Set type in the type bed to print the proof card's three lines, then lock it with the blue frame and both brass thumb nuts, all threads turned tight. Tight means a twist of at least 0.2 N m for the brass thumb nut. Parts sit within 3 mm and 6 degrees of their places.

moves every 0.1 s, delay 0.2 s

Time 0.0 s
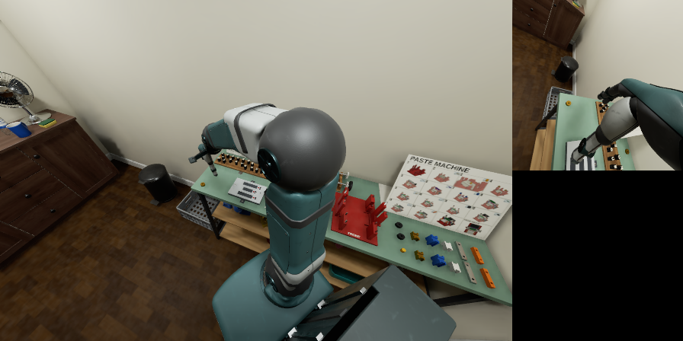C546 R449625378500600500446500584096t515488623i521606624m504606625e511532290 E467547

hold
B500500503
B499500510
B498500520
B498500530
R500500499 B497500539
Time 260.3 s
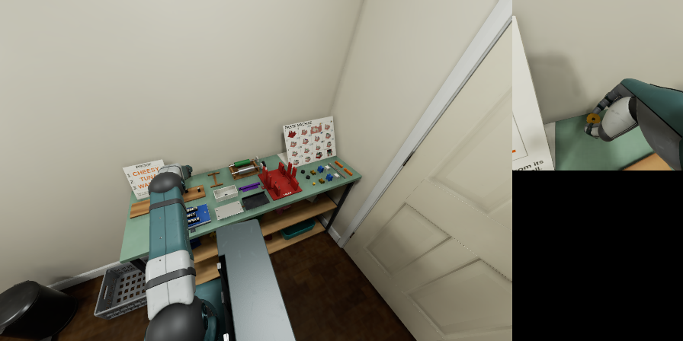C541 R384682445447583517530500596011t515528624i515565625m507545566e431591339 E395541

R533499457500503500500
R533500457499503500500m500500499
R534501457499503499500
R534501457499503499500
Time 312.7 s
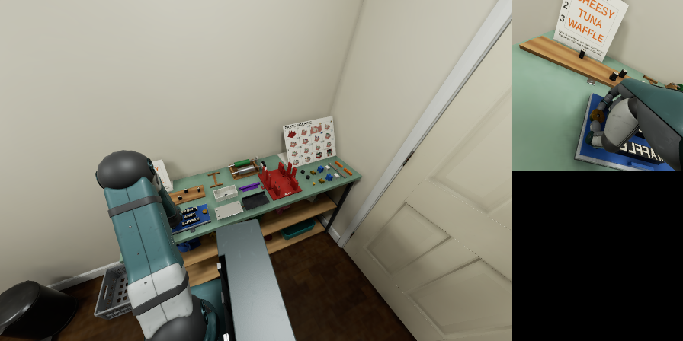C541 R393694372475597496485500599011t515529607i517564608m507545563e428561319 E395541

Rt500491501i499509499m500499504
R501501500t501490502i499509499m500498507
Rt502491501m500498508
Rt502494500i500501500m500500506
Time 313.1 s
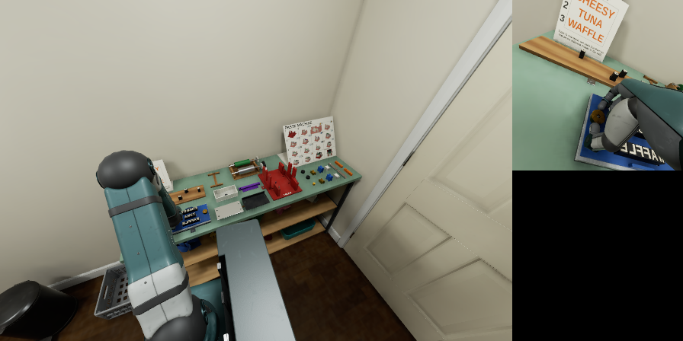C541 R393694372475597496485500599021t515522606i517572608m507544567e428562320 E395541

Ri500498500m500501504
Rt502498499m500501503
Rt501499500
hold
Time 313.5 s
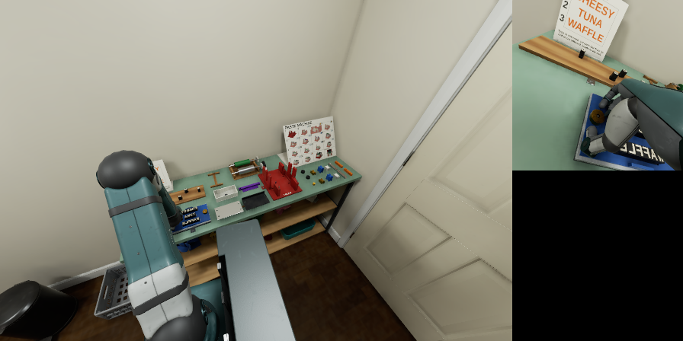C541 R393695372475597496485500599026t517517606i517573607m507544573e428562320 E395541

Rt501500500
R500501500501497497500
R500500500502492494500t501501499
R500500500502488491500
R500500500503486490500t500502499
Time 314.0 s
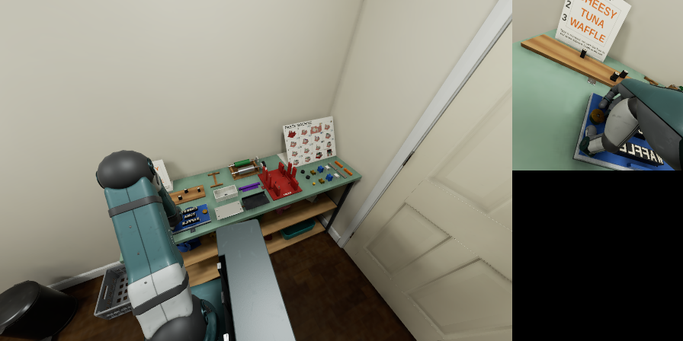C541 R393695372479598496479500598025t519518606i517572607m507544574e428561319 E395541

R499499501504485490500t499501500
R499499501504485490500t498501500i500498499
R499500500504484490500t498504500i501495499m500500497
R499500500505484490500t499500500i500500501m499500500
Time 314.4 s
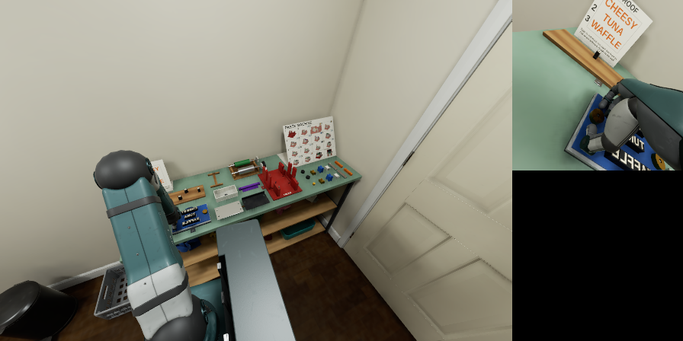C541 R394695372496600498459500591023t518519606i517572607m507544574e428561319 E395541

R500499500506485491500t500501501i500502501
R500499499507485491500m500500502
R499500499507485492500
R499501500507486492500
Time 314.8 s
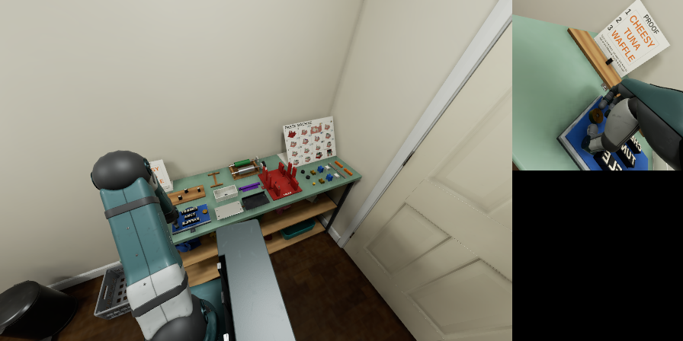C541 R394694372510599508438500579022t517521607i517572608m506544574e427561318 E395541

R499501500505489494500
R500501499504492496500
hold
R500501500501499499500
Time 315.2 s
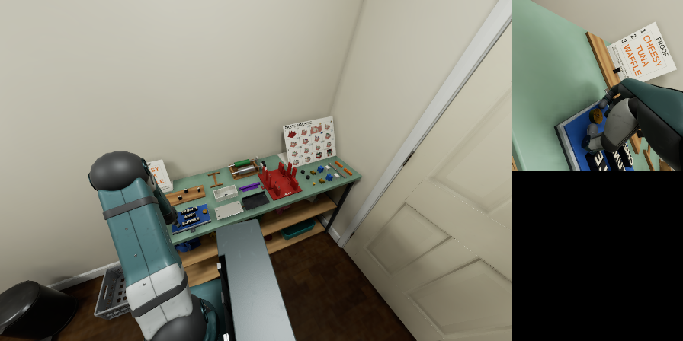C541 R394694373517597519426500567021t517521607i517572607m506544574e426561318 E395541

R500501500
Rt500504500i500497501
Rt500505500i500495501
Ri500495500
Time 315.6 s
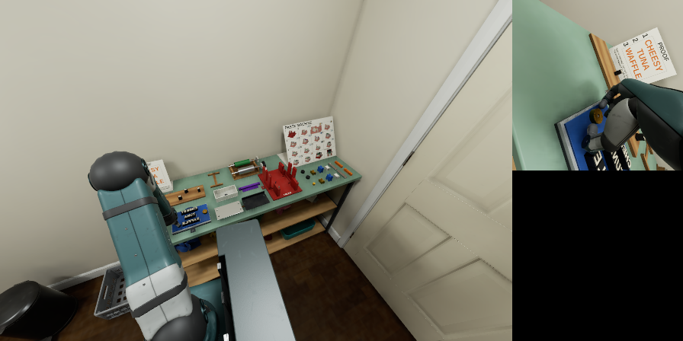C541 R394694373517597520425500566021t517522607i517572607m506544574e426561318 E395541

Ri500495500
Rt500502499i500495500
Ri500495500
Rt500501500i500495501
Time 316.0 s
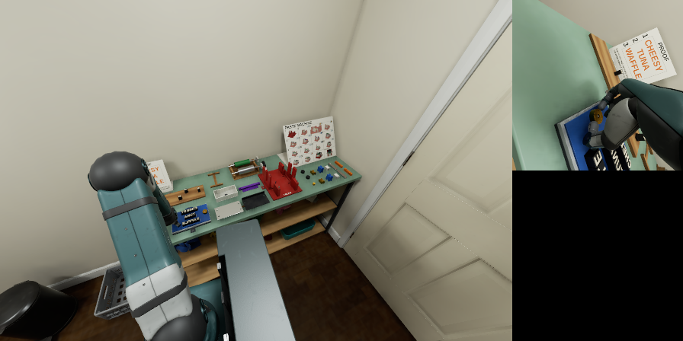C541 R394694373517597520425500566013t517526607i517566607m506544574e426561318 E395541

Rt500497500i500495500
Rt500503499i500497499m500500499
Rt501509496i501493496m500500497
Rt501514495i502489494
R501501499498503501500m500500497
R501501500496507504500t502513495i503486494m500500497
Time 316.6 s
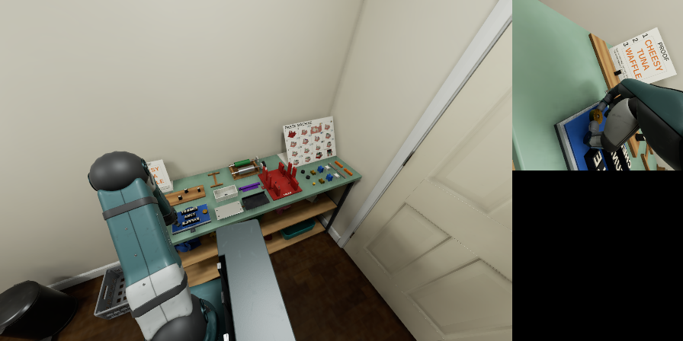C541 R394694373517597520425500566010t517528606i518563607m506544572e426561318 E395541

R501501500495510505500m500500497
R501502500494511506500m500500497
R501502500494511506500
R501502500494511506500t503513494m500500497
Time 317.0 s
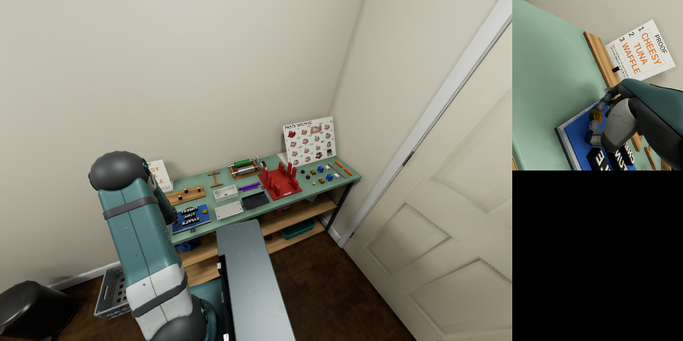C541 R394694373513598513432499573009t516529607i520563608m506544569e426561318 E395541

R501502500495511506500
R501502500495512507500
R501502500495512507500t505513493i500487493m500500497
R501502500496512507500
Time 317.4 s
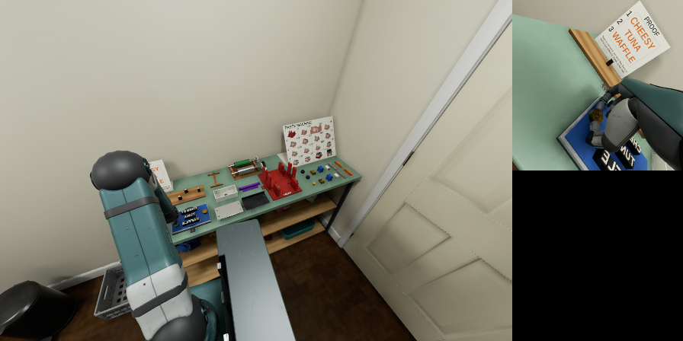C541 R394694372505600504445499583010t514529607i520563608m507544566e427561318 E395541

R501502500496512507500
R502502500496512507500m500501499
R502502500496512507500
R502502500497512508500
